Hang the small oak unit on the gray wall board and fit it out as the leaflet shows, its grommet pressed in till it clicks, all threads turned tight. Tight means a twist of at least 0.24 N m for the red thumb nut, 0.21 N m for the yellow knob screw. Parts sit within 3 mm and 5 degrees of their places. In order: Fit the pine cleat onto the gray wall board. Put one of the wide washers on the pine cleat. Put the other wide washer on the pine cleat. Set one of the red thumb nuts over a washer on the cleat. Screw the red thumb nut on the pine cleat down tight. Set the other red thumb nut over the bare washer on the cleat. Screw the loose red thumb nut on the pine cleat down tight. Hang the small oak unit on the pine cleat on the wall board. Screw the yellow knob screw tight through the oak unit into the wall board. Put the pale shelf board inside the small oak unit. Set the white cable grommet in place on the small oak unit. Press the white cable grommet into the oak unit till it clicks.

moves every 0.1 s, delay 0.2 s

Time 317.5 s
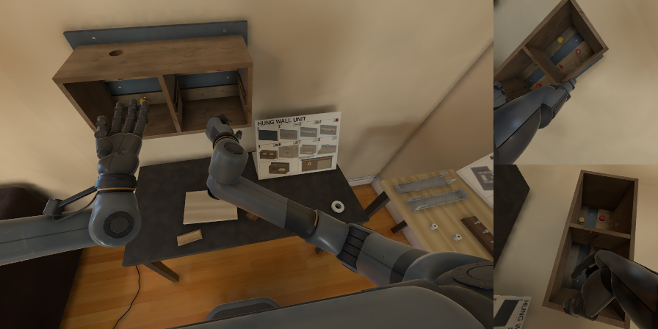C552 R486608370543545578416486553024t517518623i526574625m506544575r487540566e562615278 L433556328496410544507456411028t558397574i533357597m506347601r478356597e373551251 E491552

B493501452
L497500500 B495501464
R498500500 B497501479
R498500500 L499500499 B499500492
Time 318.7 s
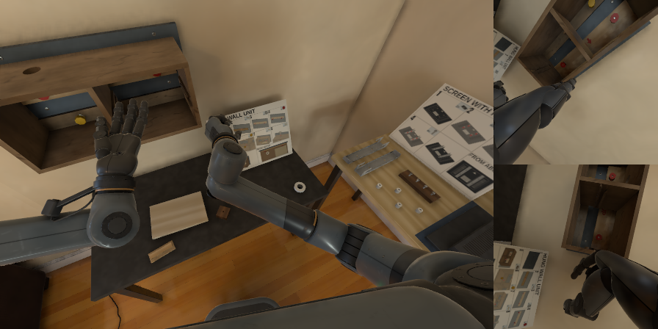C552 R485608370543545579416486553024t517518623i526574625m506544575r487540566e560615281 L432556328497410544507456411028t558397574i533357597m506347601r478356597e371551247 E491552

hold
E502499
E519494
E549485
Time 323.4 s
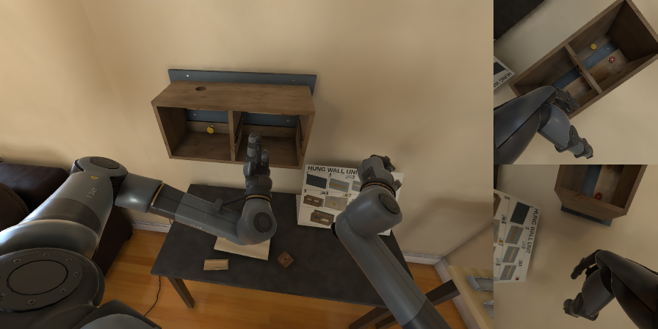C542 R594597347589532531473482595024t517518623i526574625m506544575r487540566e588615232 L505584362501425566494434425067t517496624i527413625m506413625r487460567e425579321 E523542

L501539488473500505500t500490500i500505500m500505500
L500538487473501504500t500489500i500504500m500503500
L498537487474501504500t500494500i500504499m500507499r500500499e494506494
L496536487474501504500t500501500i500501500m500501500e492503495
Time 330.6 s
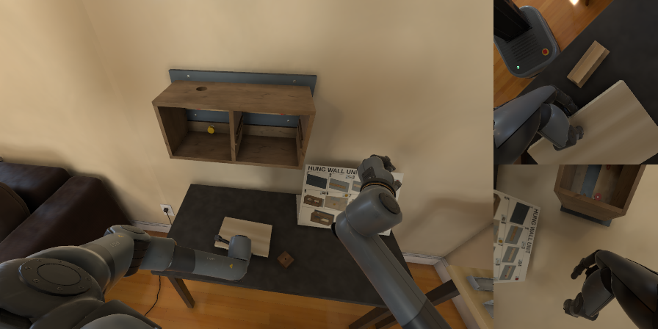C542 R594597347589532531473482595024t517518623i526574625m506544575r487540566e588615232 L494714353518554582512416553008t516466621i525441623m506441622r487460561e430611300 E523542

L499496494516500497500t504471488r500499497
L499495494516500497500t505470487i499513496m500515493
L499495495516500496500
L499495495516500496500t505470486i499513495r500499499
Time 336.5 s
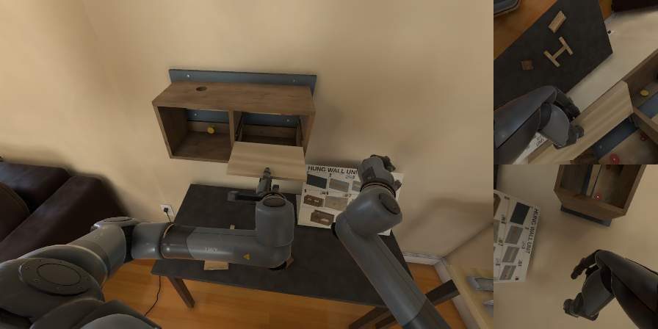C542 R594597347589532531473482595024t517518623i526574625m506544575r487540566e588615232 L513607355514490599505401489006t516466623i524443623m506444623r486457556e427605305 E523542

hold
L500499502501500499500
L501499505
L500499506501500499500
L500499505
L500499504
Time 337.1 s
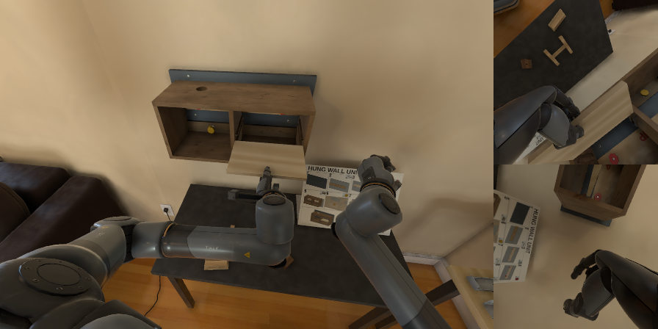C542 R594597347589532531473482595024t517518623i526574625m506544575r487540566e588615232 L513606357514489598504401489006t516466623i524443623m506444623r486457556e427605305 E523542

L501498503
hold
L500499500
hold
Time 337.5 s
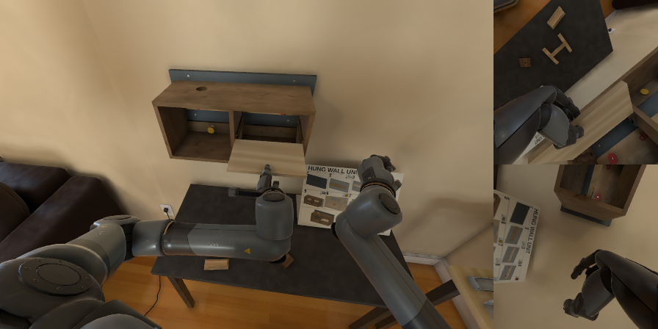C542 R594597347589532531473482595024t517518623i526574625m506544575r487540566e588615232 L514606359514489598504401489006t516466623i524443623m506444623r486457556e428605305 E523542

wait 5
L500499499
hold
hold
hold
hold
L500500500500500500500
L500500503
L500499505
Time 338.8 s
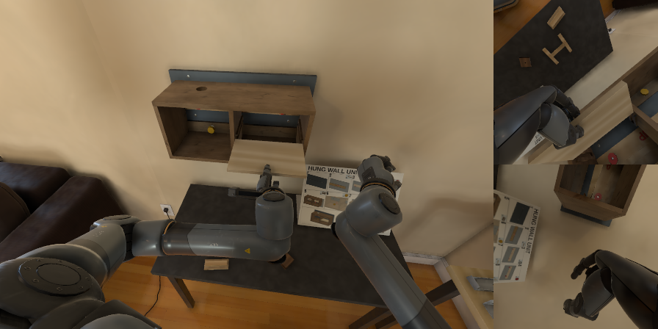C542 R594597347589532531473482595024t517518623i526574625m506544575r487540566e588615232 L513606359514490598504401489006t516466623i524443623m506444623r486457556e427605305 E523542

L500499505
L501499504
L501499504500500500500
L501499505
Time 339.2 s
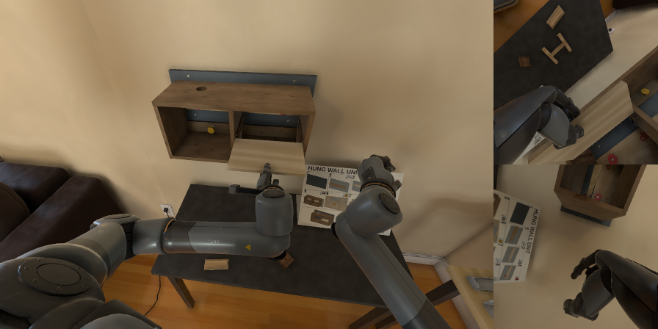C542 R594597347589532531473482595024t517518623i526574625m506544575r487540566e588615232 L514607361514490599504401489006t516466623i524443623m506444623r486457556e428604306 E523542

L500499505
L500499505
L500499505
L501499504
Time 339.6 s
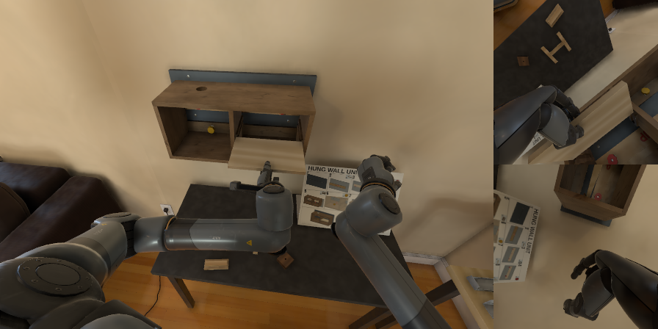C542 R594597347589532531473482595024t517518623i526574625m506544575r487540566e588615232 L514606363514490599504401490006t516466623i524443623m506444623r486457556e428604307 E523542

L501500504
L500500504
L500499505
L500499504
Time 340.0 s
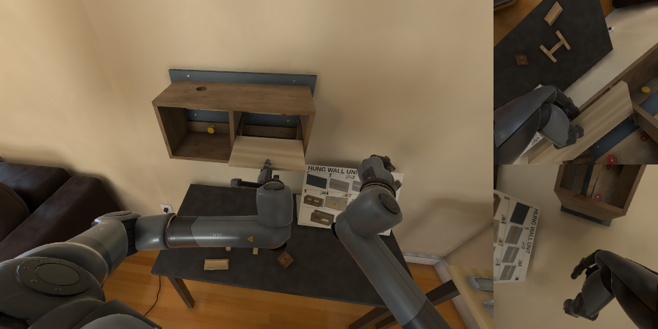C542 R594597347589532531473482595024t517518623i526574625m506544575r487540566e588615232 L514607365514490599504401490006t516466623i524443623m506444623r486457556e428603307 E523542

hold
hold
hold
L501499509
L502499520
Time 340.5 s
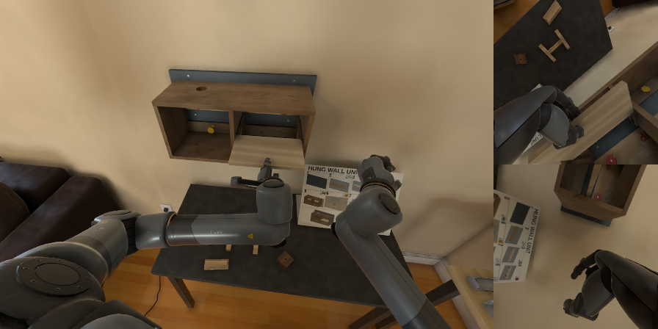C542 R594597347589532531473482595024t517518623i526574625m506544575r487540566e588615232 L514607366514490599504401490006t516466623i524443623m506444623r486457556e428603307 E523542

L503499524
L503499524
L503499523
L502499522
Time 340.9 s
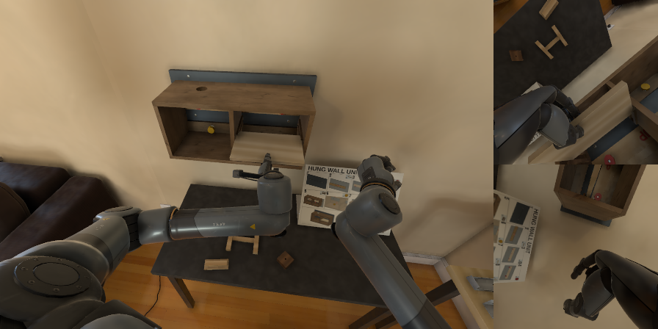C542 R594597347589532531473482595024t517518623i526574625m506544575r487540566e588615232 L515607375514490599504401490006t516466623i524443623m506444623r486457556e430601310 E523542

L502499522
L502499523
L502499523t505468484
L502499521
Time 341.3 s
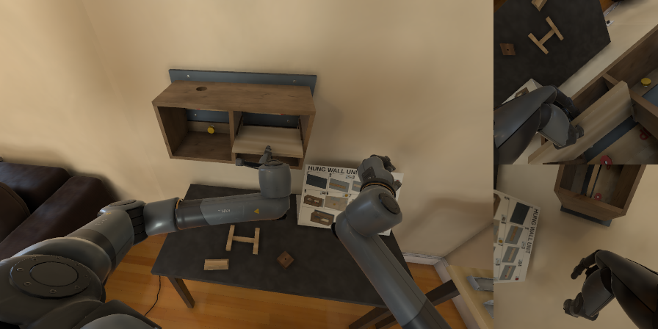C542 R594597347589532531473482595024t517518623i526574625m506544575r487540566e588615232 L517607385514490599504401490006t516466622i524443623m506444623r486457556e433599313 E523542

L501499513
L500499504
hold
hold
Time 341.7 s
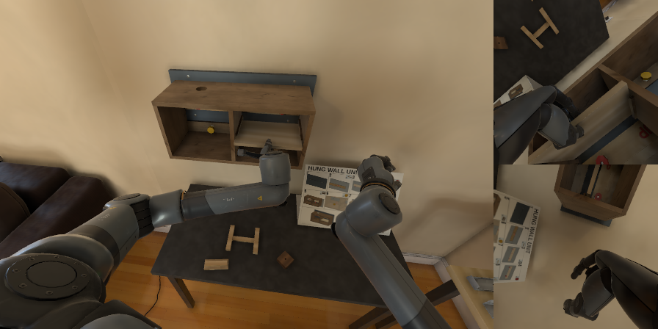C542 R594597347589532531473482595024t517518623i526574625m506544575r487540566e588615232 L517607392514490599504401490006t516466622i524443623m506444623r486457556e434597314 E523542

L500499501
L500499503
L500499505
L500499505
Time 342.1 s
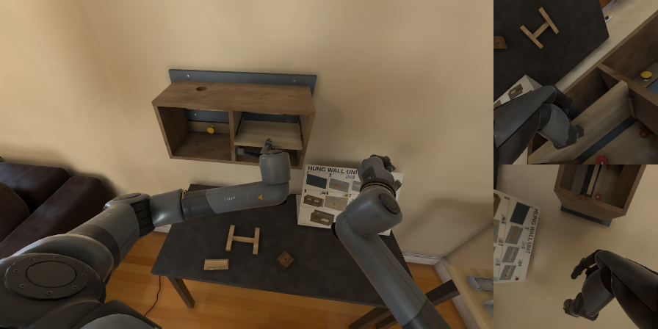C542 R594597347589532531473482595024t517518623i526574625m506544575r487540566e588615232 L518607393514490599504401490006t516466622i524443623m506444623r486457556e435597315 E523542

L500499505
L500499506
L500499506
L500499506
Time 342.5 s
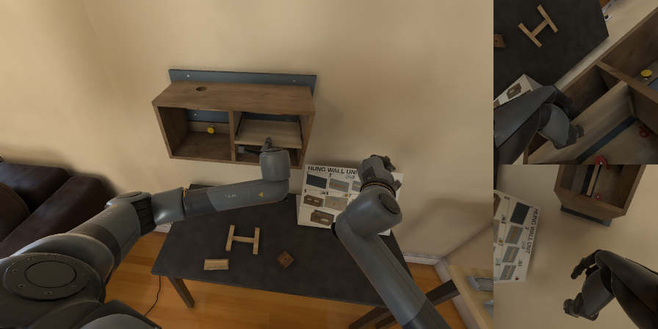C542 R594597347589532531473482595024t517518623i526574625m506544575r487540566e588615232 L518607396514490599504401490006t516466622i524443623m506444623r486457556e435596315 E523542

L500499500
L499499500
hold
L499500500
